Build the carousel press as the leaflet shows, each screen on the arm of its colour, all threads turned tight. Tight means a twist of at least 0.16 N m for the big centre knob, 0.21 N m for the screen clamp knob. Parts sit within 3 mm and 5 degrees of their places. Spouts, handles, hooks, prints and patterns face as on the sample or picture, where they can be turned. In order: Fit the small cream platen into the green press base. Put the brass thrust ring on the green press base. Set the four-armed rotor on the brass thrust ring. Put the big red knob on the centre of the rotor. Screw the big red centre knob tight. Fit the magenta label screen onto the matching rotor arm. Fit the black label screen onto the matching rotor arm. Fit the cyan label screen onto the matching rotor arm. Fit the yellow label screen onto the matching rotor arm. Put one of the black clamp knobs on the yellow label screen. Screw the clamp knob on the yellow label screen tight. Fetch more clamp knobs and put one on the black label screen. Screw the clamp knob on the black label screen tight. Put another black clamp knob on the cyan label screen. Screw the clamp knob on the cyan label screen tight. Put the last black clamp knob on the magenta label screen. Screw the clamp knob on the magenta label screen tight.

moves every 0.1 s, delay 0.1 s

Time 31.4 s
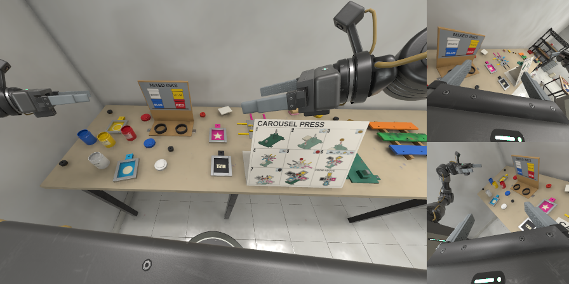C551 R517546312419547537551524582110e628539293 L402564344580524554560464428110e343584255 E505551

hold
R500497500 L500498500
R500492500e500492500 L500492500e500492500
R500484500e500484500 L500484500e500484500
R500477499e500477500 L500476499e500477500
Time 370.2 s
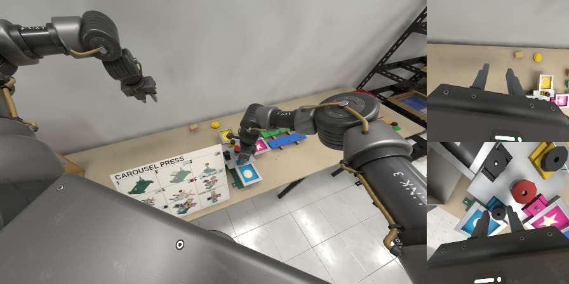C552 R534661343500600500521500598038e569558305 L426599383496589545599497514038e377528324 E520552

hold
R500500499500499500500
hold
R500500499
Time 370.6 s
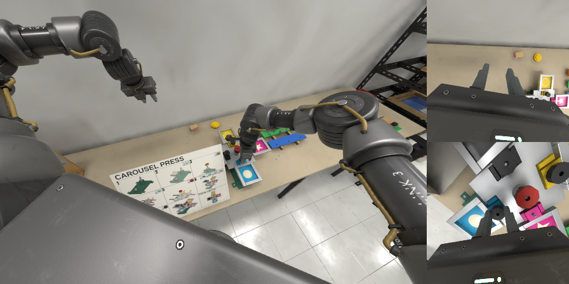C552 R534661343501600500510500600027e568557305 L426599383496589545599497514038e377528324 E520552

R500500499500502500500
R500500499500512500500
R500500499500525500500
R500500499500540500500
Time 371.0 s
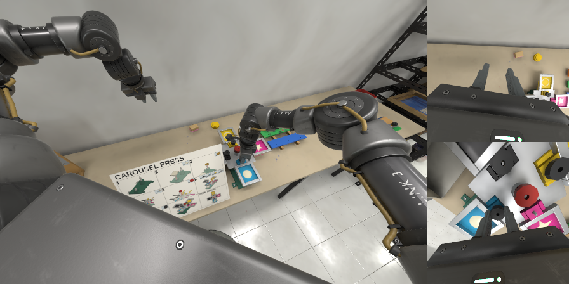C552 R534661344500600500520500598027e568558305 L426599383496589545599497514038e377528324 E520552

R500500499500551500500
R501500499500556500500
R501500499500556500500
R501500499500556500500
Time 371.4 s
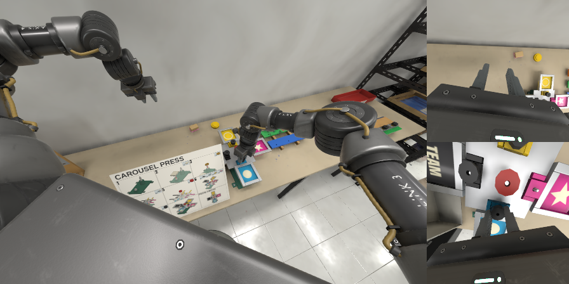C552 R533661343500600499578500562027e571563305 L426599383496589545599497514038e377528324 E520552

R500500499500557500500
R501500499500557500500
R501500499500557500500e503509498
R501500499500556500500e502504499
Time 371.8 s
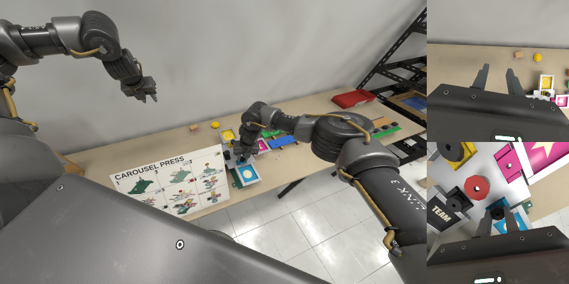C552 R533661343500600500598500478027e573570303 L426599383496589545599497514038e377528324 E520552

R500500499500556500500e499500501
R500500499500556500500e500501500
R501500499500557500500e500499501
R501500499500557500500e500500501
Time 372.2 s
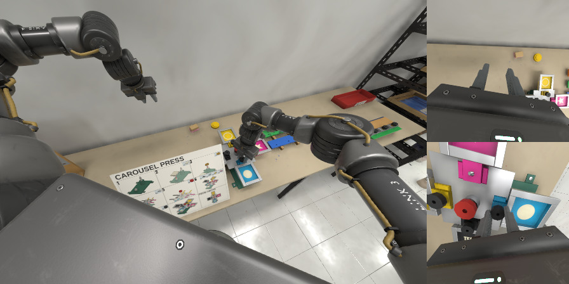C552 R533661344499600500561500421027e573570303 L426599383496589545599497514038e377528324 E520552

R501500499500557499500e499500500
R501500499500556500500e499501501
R501500499500556500500e499499501
R501500499499556500500e499501500
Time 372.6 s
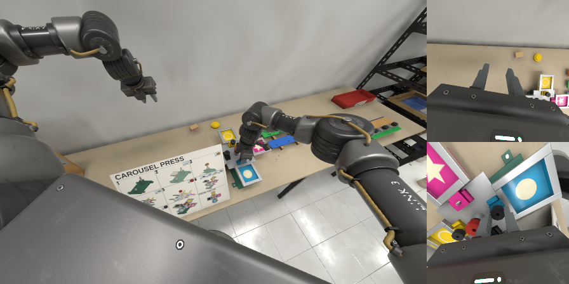C552 R533661344499600500486500401027e573570303 L426599383496589545599497514038e377528324 E520552

R501501498499556500500e498500501
R501501498500556500500
R501501498499556500500e499502500
R501501498499557500500e498497501
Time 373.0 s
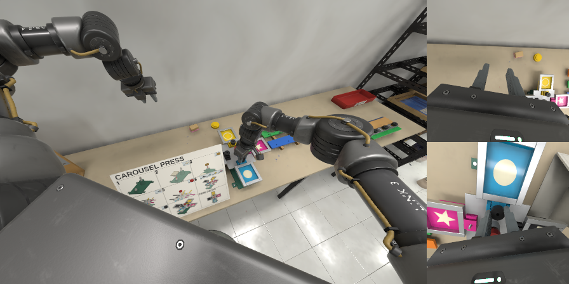C552 R534661344500600501420500440027e573570303 L426599383496589545599497514038e377528324 E520552

R500501498500554500500
R500501498500546500500
R500501498499536500500
R501500498499520500500
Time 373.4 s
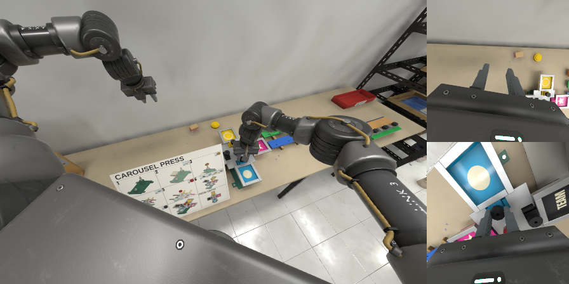C552 R533661344500600501400500506027e573571303 L426599383496589545599497514038e377528324 E520552

hold
R501501498500501500500
hold
hold
R500500498499487500511e498495501
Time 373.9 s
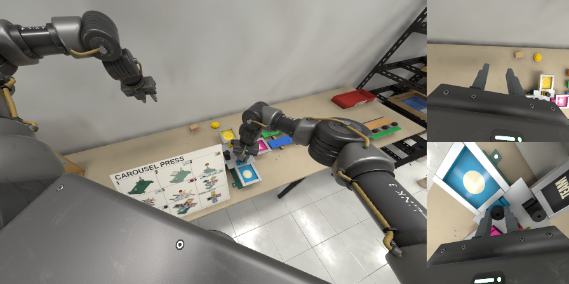C552 R534661344500600501402500519027e573573303 L426599383496589545599497514038e377528324 E520552

R500499499499474500500
R500499499500459500500
R500499499500450500500e498486503
R500499500500444500500
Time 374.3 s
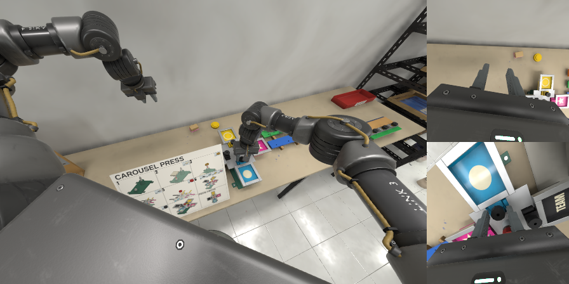C552 R533661344500600500401500488038e573570303 L426599383496589545599497514038e377528324 E520552

R500500500500444500500
R500500500500445500500
R500500500500444500500e495484502
R500500500500444500500
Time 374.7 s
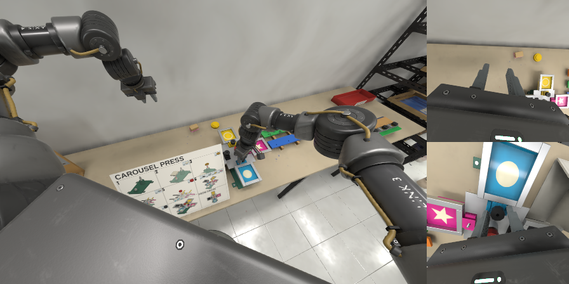C552 R533661344500600500438500421038e572565304 L426599383496589545599497514038e377528324 E520552

R500499499500444500500
R500500499500444500500
R500499500500445500500e496491501
R500500500500445500500e499498500
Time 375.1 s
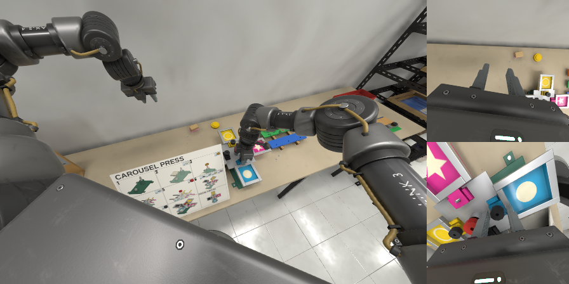C552 R533661344500600500512500401038e569559305 L426599383496589545599497514038e377528325 E520552

R500500500500445500500e499501501
R501500500500445500500e499500501
R501500500500444500500e499498500
R500500500500444500500e501502499
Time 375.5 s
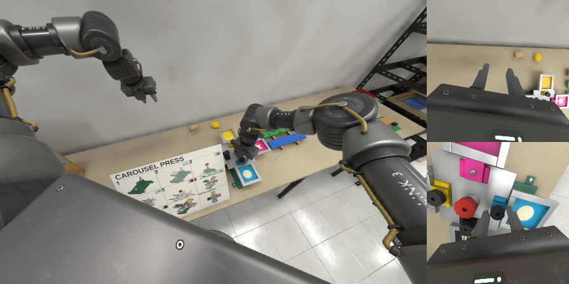C552 R533661343500600500578500438038e569558305 L426599383496589545599497514038e377528324 E520552

R500500499500444500500e501503501
R500500499500444500500e500499500
R501500500500444500500e500498499
R500500500500445500500e500500499
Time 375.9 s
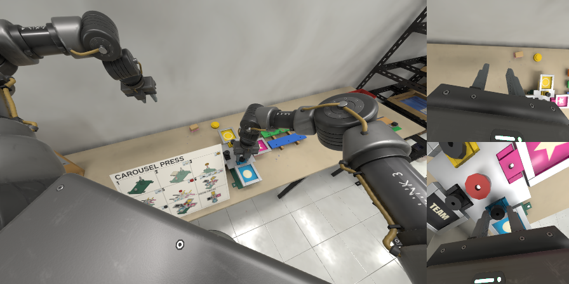C552 R533661343500600500599500512038e569558305 L426599383496589545599497514038e377528324 E520552

R500500499500445500500e502502499
R500500500500444500500e501501499
R500500500500447500500e500500500
R500500500500455500500e500500500
